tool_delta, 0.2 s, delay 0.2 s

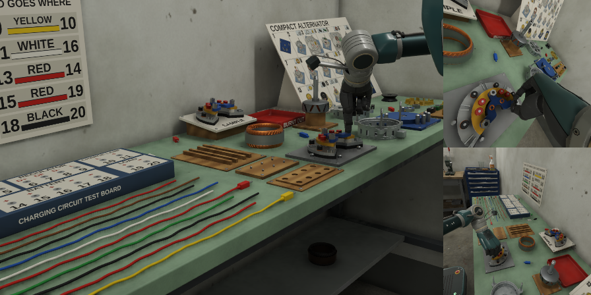R 304 310 1289, 0 100 0, 19 0 98, 2, tips 14 34 124, 16 58 125, 7 45 63, -10 42 56, -22 42 51. Base. Camera 368, -1 27 96, 100 4 0

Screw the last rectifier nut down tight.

R500500499500499488502t500499500i500501500m500500500r500499501l500500500 B500500500
